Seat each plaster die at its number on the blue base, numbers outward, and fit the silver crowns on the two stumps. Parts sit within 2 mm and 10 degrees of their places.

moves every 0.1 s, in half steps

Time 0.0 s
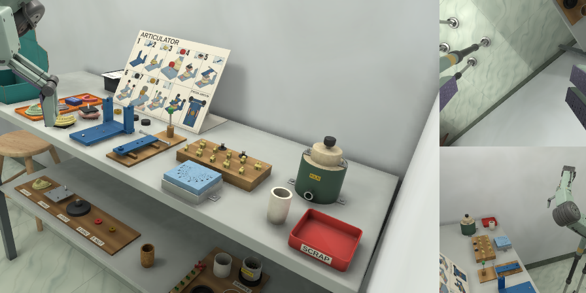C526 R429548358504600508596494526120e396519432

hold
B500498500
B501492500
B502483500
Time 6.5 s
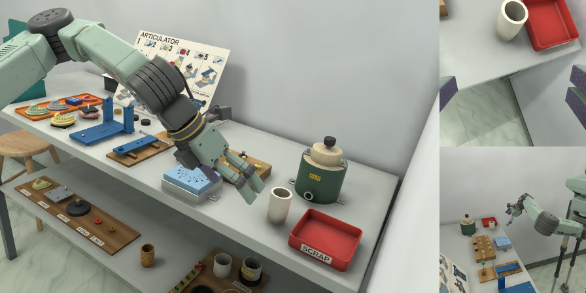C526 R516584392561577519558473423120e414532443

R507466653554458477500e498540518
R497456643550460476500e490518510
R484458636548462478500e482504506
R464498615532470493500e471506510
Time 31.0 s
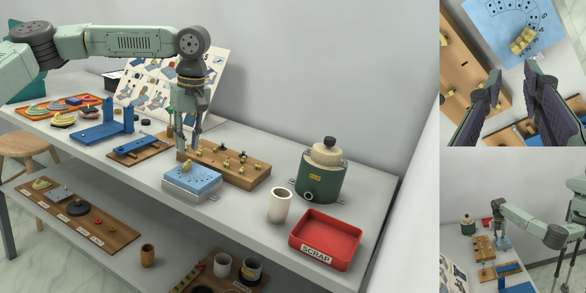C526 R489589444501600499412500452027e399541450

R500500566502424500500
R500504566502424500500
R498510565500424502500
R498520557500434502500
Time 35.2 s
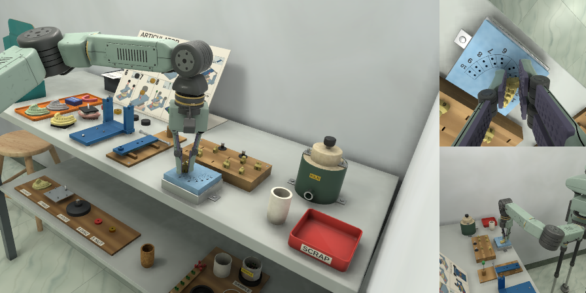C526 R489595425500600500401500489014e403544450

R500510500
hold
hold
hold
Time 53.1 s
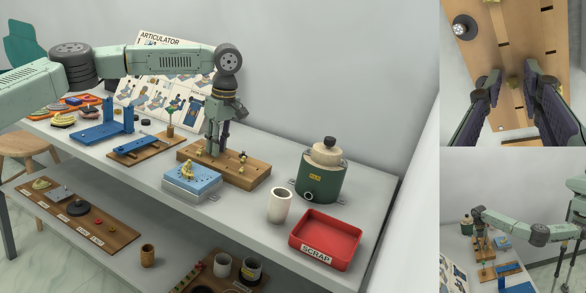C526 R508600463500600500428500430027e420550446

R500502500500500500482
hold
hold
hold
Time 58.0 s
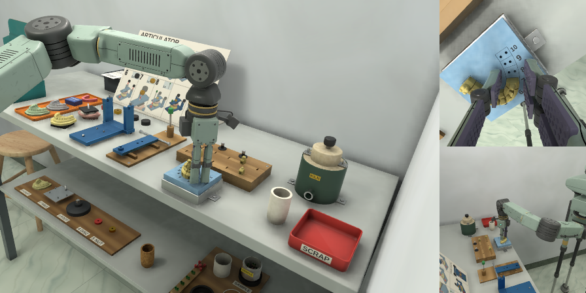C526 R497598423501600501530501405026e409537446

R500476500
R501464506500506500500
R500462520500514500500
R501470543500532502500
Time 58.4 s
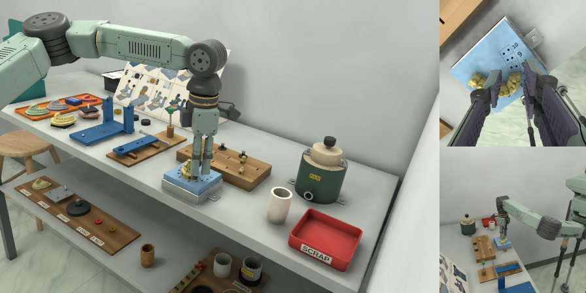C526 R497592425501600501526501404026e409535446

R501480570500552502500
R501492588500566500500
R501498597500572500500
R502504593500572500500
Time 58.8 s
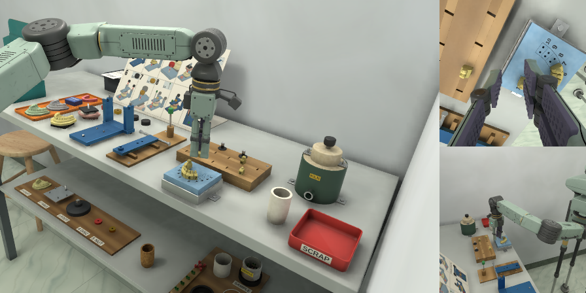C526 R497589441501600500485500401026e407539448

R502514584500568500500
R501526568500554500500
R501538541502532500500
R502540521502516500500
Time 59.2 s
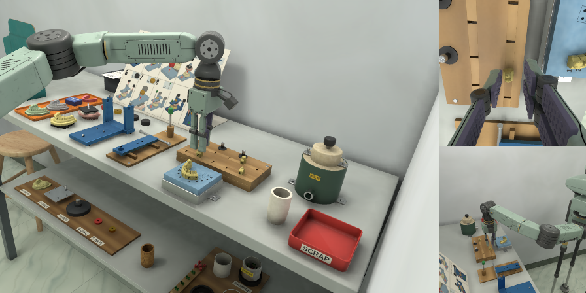C526 R498594455500600499450500414026e408545449

R501536506
R500526502
R500518500
R500510498
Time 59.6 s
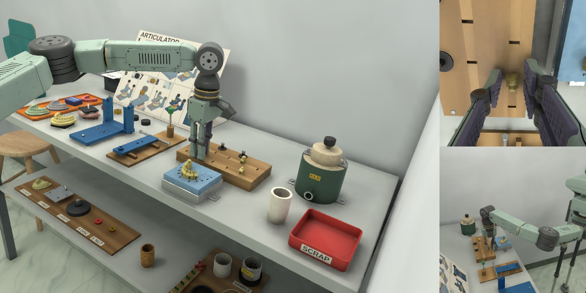C526 R498600456500600500448500415026e408548450

hold
hold
hold
R500500500500500500483
hold
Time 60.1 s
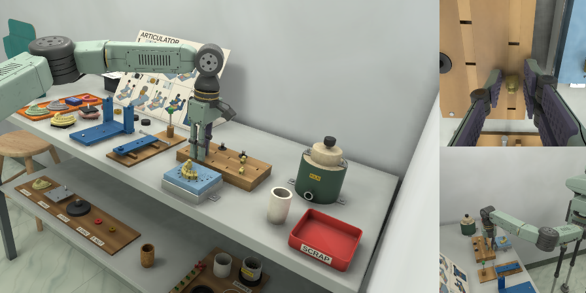C526 R498600455500600500448500415025e408548450

hold
hold
hold
hold
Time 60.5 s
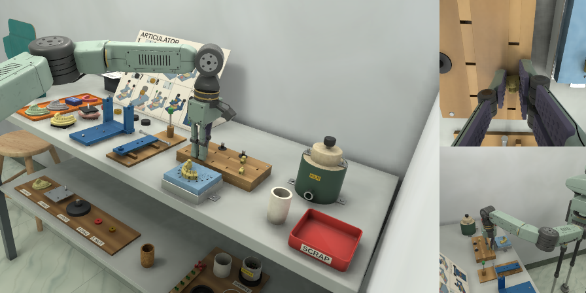C526 R498600455500600500448500415015e408548450

R500500500500500500494
hold
R500490500
R500474500
R501454494500494500500
R502440482500482500500
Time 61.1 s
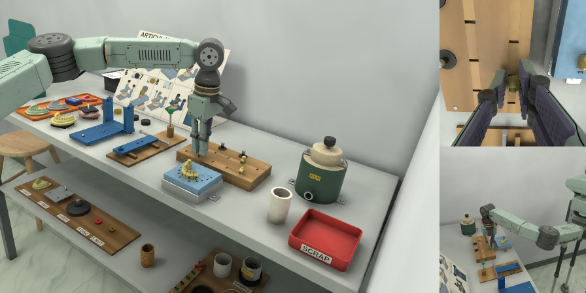C526 R498596455500600500449500414015e408546449

R503440466500466500500
R503456447500446500500
R504474435500434502500
R504490433500430502500
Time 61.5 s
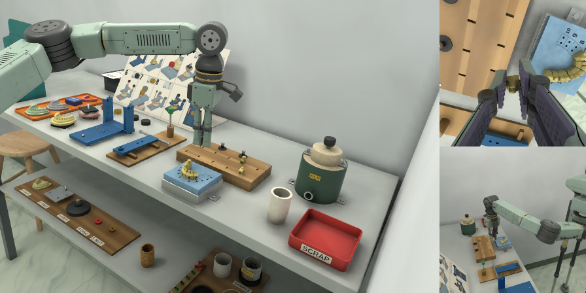C526 R498586446500600500480501402015e409538447

R505498431498428500500
R505502431500426500500
R504508433500430500500
R504516435500434500500e511494494
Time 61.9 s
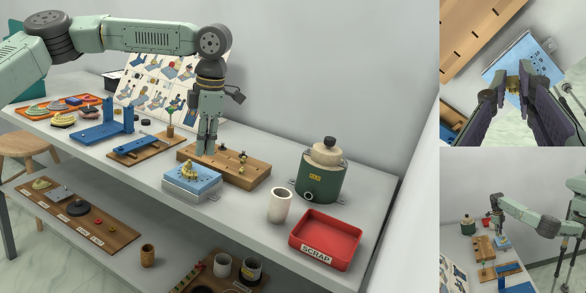C526 R499587432500600501530501405015e411533445

R503524451498448500500e509522506
R502532474498470500500e508536512
R502534492498488500500e506530510
R500528498
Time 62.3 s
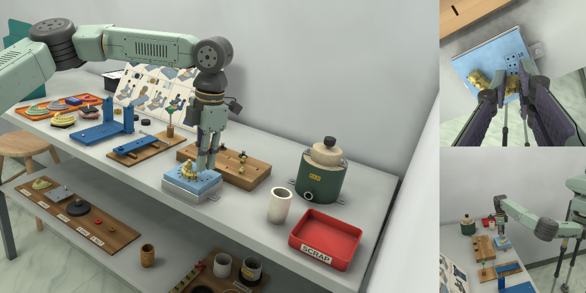C526 R500592425500600500552500415015e412538446

R500516498
R498508500
R498504500
R498500500
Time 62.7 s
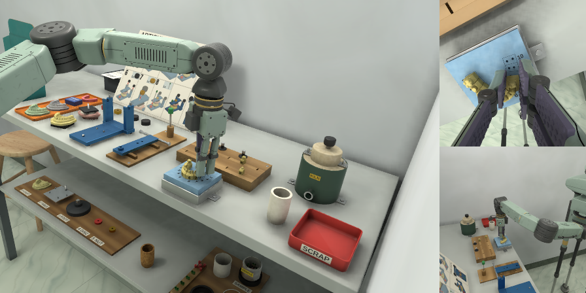C526 R500595425500600500553500415015e412539446

hold
hold
hold
R500506500
R500510500
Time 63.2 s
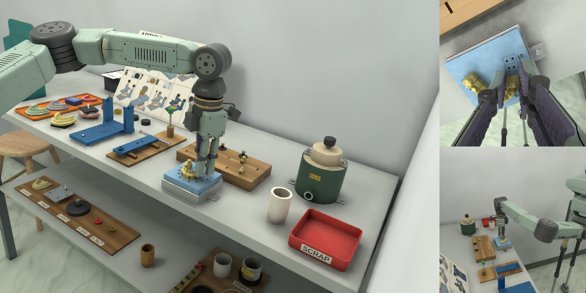C526 R499595425500600500553500415015e412539447

hold
hold
hold
R500506500
R500510500
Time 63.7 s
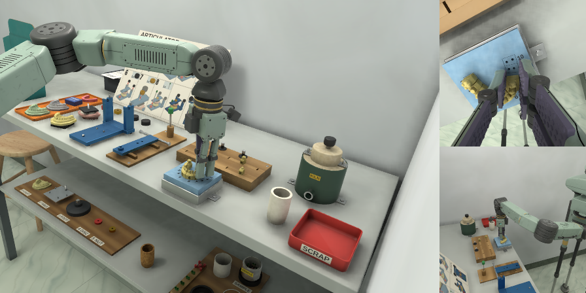C526 R499596425500600500553500415015e412540447

R500512500
R500508500
hold
hold
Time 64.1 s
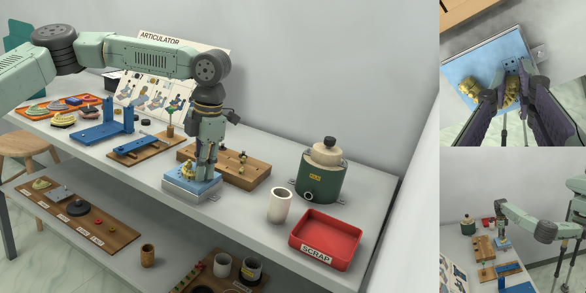C526 R499598425500600500553500415015e412541447

hold
R500500500500500500512
hold
hold
hold
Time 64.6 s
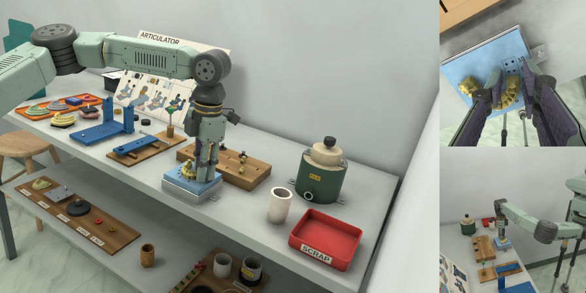C526 R499598425500600500553500415027e412541447

hold
hold
R500492500
R500474500
R509460504500510500500
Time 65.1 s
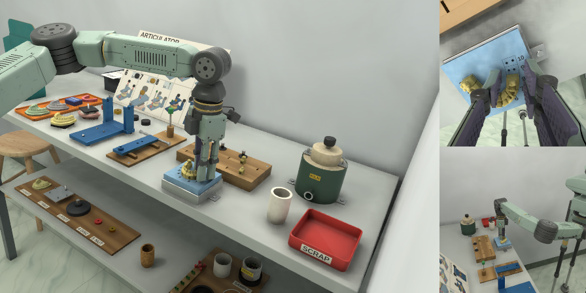C526 R499596425500600500553500415027e412540447

R522460511500530500500
R541472519500550500500
R554486524500566500500
R561494528502574500500
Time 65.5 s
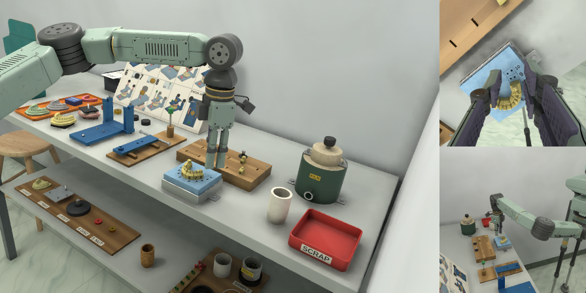C526 R507590428500600499524499403027e418540444

R563498528502578500500
R565502529500580500500
R563508530500580498500
R556520527502570498500
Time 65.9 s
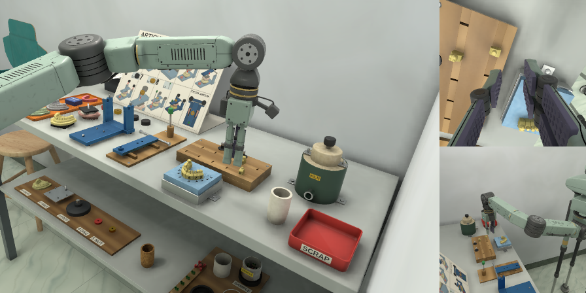C526 R520590434499600499470499405027e431544440

R543536520502554498500
R528544512500534498500
R513542507500516498500
R503532503
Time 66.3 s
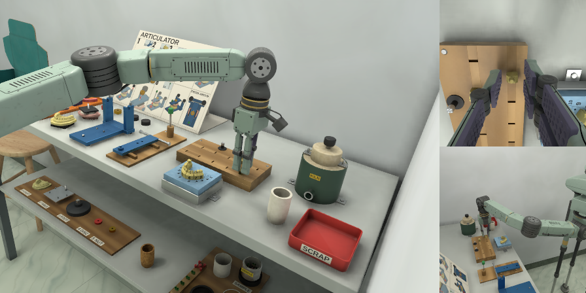C526 R526598437500600499445499417027e436549437

R500520500
R500512500
hold
hold
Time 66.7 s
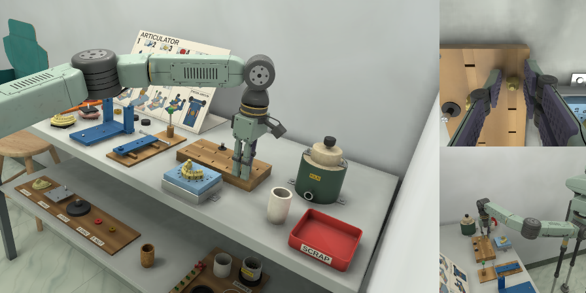C526 R526601437500600500445500417027e436550438

hold
R500500500500500500483
hold
hold
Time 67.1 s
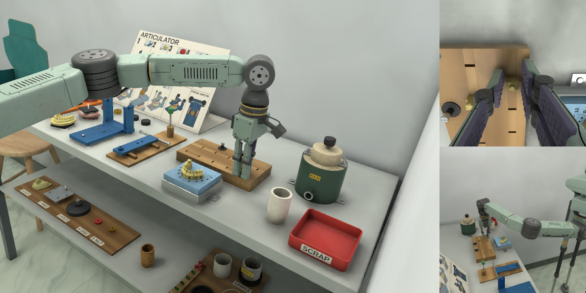C526 R526601437500600500445500417017e436550438

hold
hold
hold
R500496500500500500494
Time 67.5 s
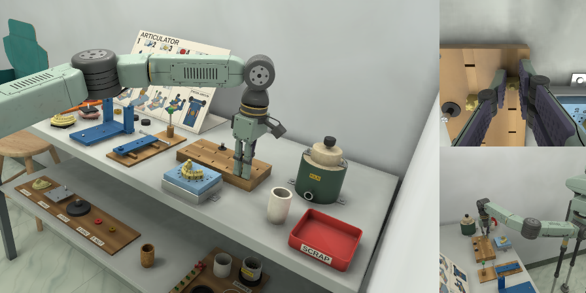C526 R526601437500600500445500417014e436550438

R500480500
R498460500500496500500
R487442495500480500500
R472436490500458500500
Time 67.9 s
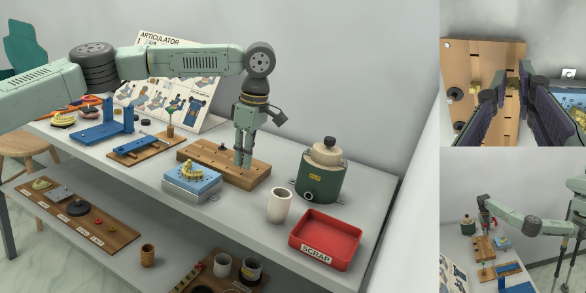C526 R524592436500600500453500412014e436547437

R460450485500440500500
R455468482500430502500
R453486479500424502500
R453494479498422502500
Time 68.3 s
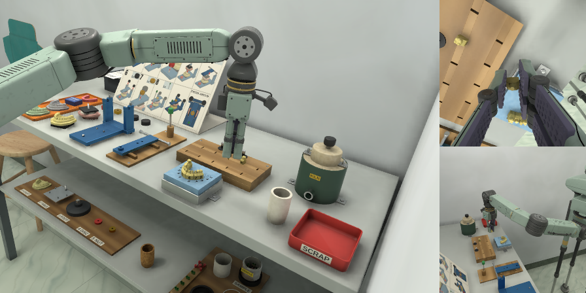C526 R515586432500600501501501400014e428540440

R453500481498422500500
R453504481500424500500
R451510481500422502500
R455516482500428502500
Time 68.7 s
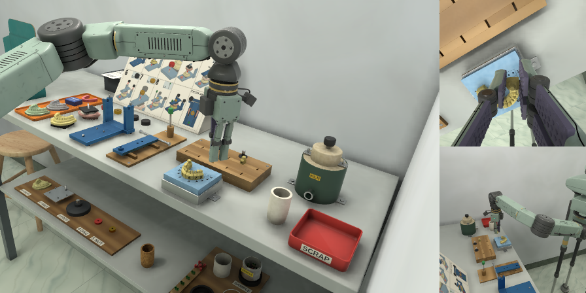C526 R506587428500600501552500415014e418537443

R468528487498446500500
R481536492498470500500e483514511
R494534499e496520509
R498526500
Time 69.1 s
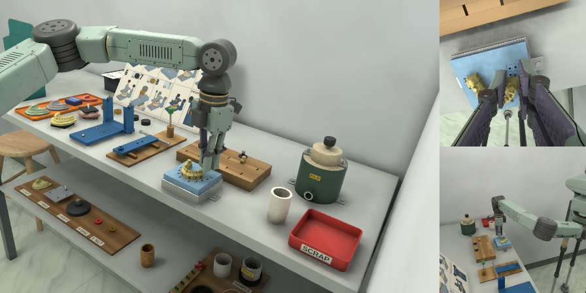C526 R502594427500600500567500426014e414538445

R498512498500500500500
R498506498
hold
hold
R500500500502500500500
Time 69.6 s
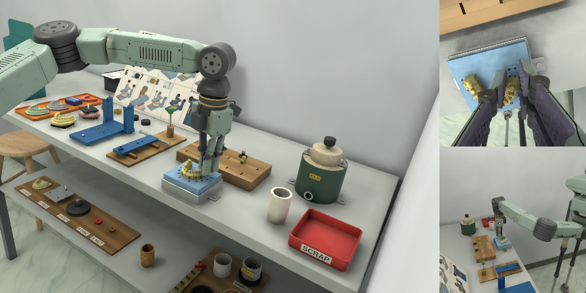C526 R502595427500600500567500426014e414539446

R500502500
R500506500
R500508500
R500506500
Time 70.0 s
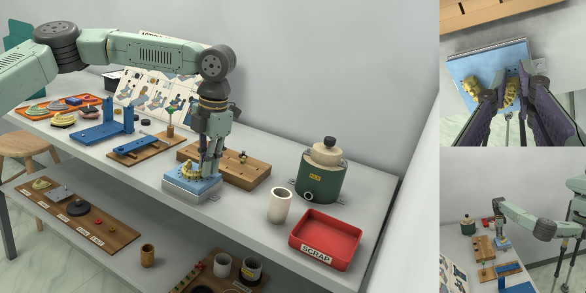C526 R502596427500600501567501426014e414539446

hold
hold
R500506500
R500510500
R500512500
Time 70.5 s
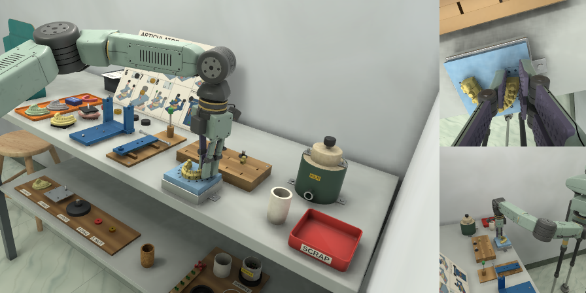C526 R502597427500600501567501426014e414540446

R500508500
hold
hold
R500502500500500498512
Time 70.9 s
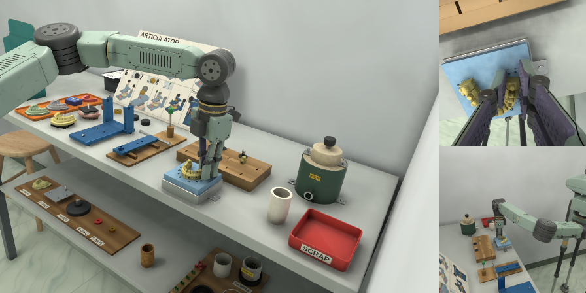C526 R502598427500600501567501426014e414540446

hold
hold
R500500500
R500498500
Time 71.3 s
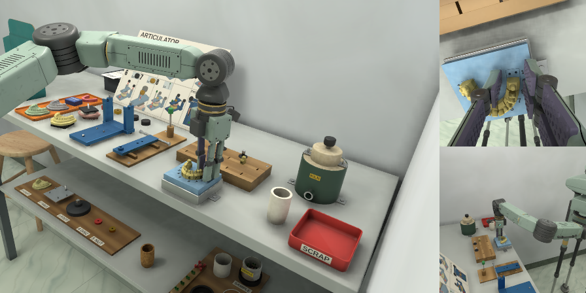C526 R502598427501600501567500426026e413540446

R500482500
R502466500502502500500
R512458511500520500500
R525464524500540502500
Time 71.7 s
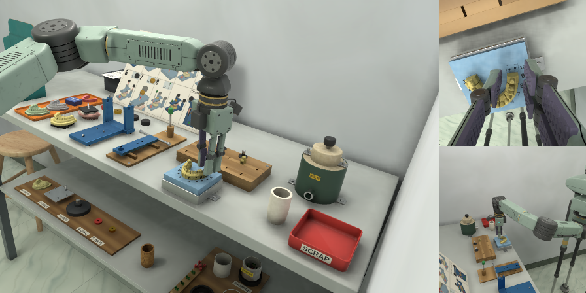C526 R503593427501600501564500423026e414538445

R539478537500560502500
R546490541500572500500
R548498543500578500500
R547498545500580500500
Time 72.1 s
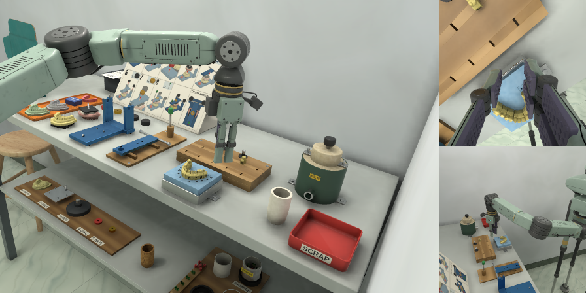C526 R511589436500600500522500402027e422541443

R547500545500580500500
R547502545500580498500
R549506546502580498500
R548512543502578500500
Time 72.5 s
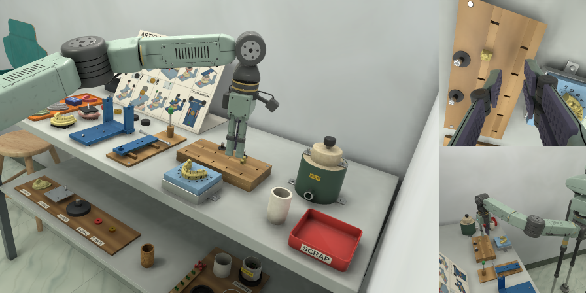C526 R521590445500600499466499406027e432545439

R539526535502564500500
R529540527502548498500
R515542516502526498500
R507538508
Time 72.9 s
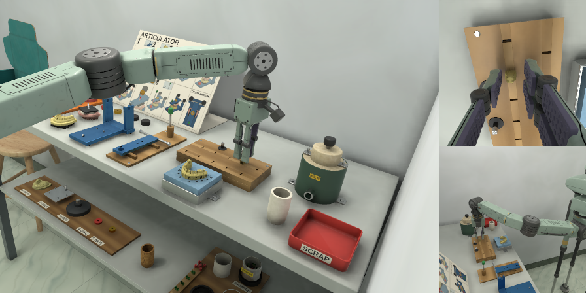C526 R527596450500600500436500423026e439549436

R502526500
R500518500
hold
hold
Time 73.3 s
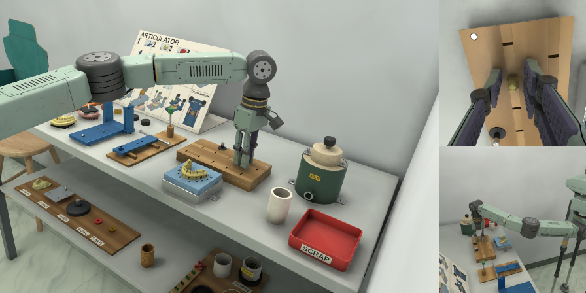C526 R527600451500600500435500424026e439551436

hold
R500500500500500500483
hold
hold
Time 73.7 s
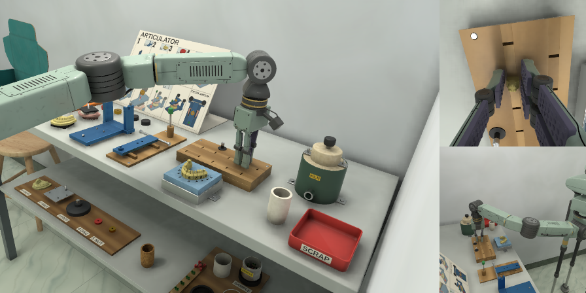C526 R527601451500600500435500424016e439551436

hold
hold
hold
R500496500500500500494
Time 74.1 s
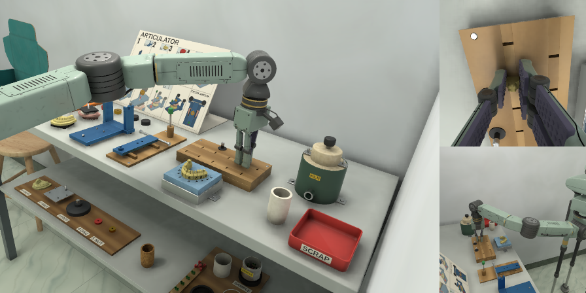C526 R527601451500600500435500424014e439551436

R500480498
R498460498500496500500
R490442490500480500500
R480436481500460500500
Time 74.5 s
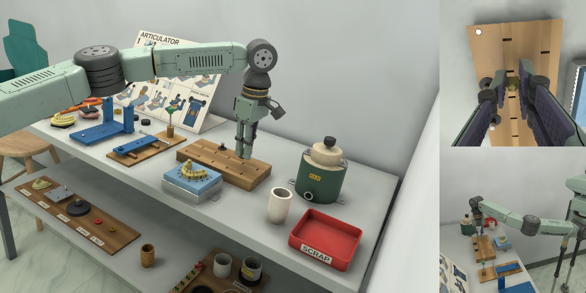C526 R526592449500600500443500418014e439547436

R467448472500442500500
R462470467498432500500
R461488465498426500500
R459494462498422502500
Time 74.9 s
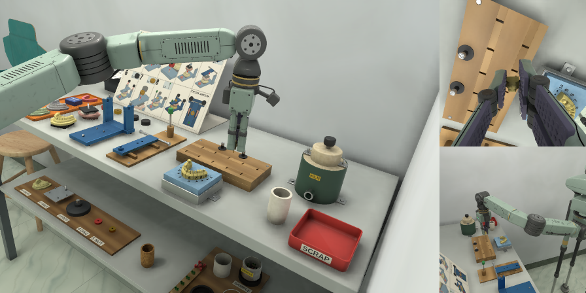C526 R520586444500600500480501402014e431542439

R459498462500422502500
R459500462498422500500
R461502465498422500500
R461504465498424500500
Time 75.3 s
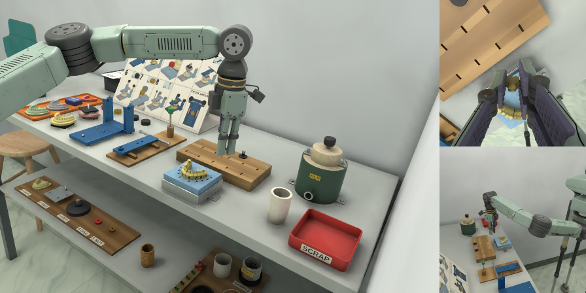C526 R510586435501600500540500408014e422539443

R459510462500424502500
R463518465500428502500
R475528476498448502500
R487536487498470500500
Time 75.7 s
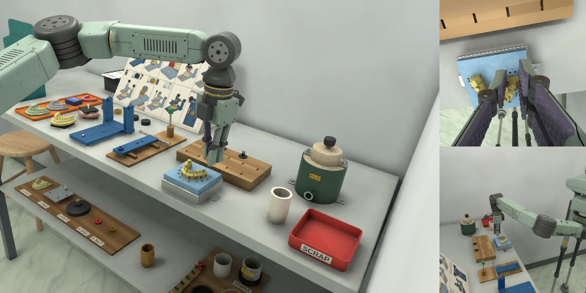C526 R504590429500600500575500434014e415536444

R495532497
R498524500e501518506
R498512500
R498506498
